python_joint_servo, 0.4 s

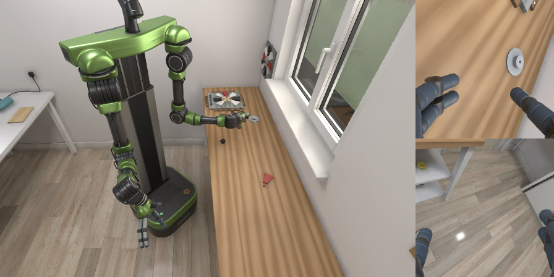R joints 28 5 117 28 -109 36, 548 -396 156, 66 -25 -71, 26 -80 53, 126, tips 0 -75 146, 12 74 147, -12 74 147. L joints 27 -10 109 -73 -66 -119, 339 557 86, -16 63 -76, 20 78 60, 62, tips 0 40 145, 12 -39 147, -12 -39 146. Torso joints 596. Base. Camera 991 -579 1092, -48 56 -67, 75 67 1
right.servo_j([0.483, 0.080, 2.033, 0.493, -1.904, 0.632])
right.gripper.move(0.126)
right.move_thumb(0.000, -0.075, 0.146)
right.move_index(0.012, 0.074, 0.147)
right.move_middle(-0.012, 0.074, 0.147)
left.servo_j([0.467, -0.183, 1.898, -1.282, -1.146, -2.078])
left.gripper.move(0.062)
left.move_thumb(0.000, 0.040, 0.145)
left.move_index(0.012, -0.039, 0.147)
left.move_middle(-0.012, -0.039, 0.146)
torso.move(0.596)
base.move(0.000, 0.000, 0.000)

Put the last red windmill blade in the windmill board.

left.servo_j([0.224, -0.029, 1.738, -1.261, -1.090, -2.155])
left.gripper.move(0.063)
left.move_thumb(0.000, 0.041, 0.145)
left.move_middle(-0.012, -0.040, 0.146)
